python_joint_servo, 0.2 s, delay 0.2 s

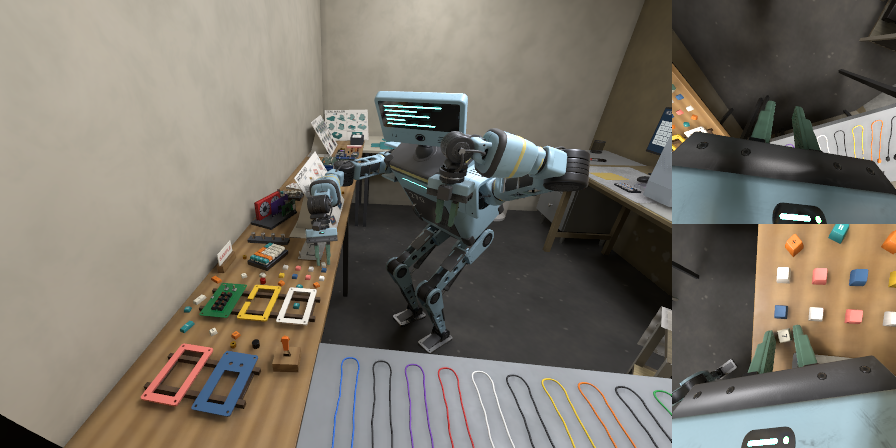R joints 128 -2 -97 47 -74 61 -24, 681 87 15, 16 42 -89, 94 -35 0, 26. L joints 19 121 41 105 124 -100 53, 433 383 252, -1 0 -100, -34 94 0, 26. Torso joints 244. Base. Camera 1081 913 645, -43 -78 -46, -87 49 -1
right.servo_j([2.230, -0.037, -1.698, 0.816, -1.288, 1.059, -0.418])
right.gripper.move(0.026)
left.servo_j([0.328, 2.113, 0.709, 1.826, 2.170, -1.745, 0.933])
left.gripper.move(0.026)
torso.move(0.244)
base.move(0.000, 0.000, 0.000)

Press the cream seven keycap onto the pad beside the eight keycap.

right.servo_j([2.227, -0.041, -1.699, 0.810, -1.289, 1.057, -0.420])
right.gripper.move(0.000)
left.servo_j([0.327, 2.114, 0.709, 1.825, 2.170, -1.745, 0.932])
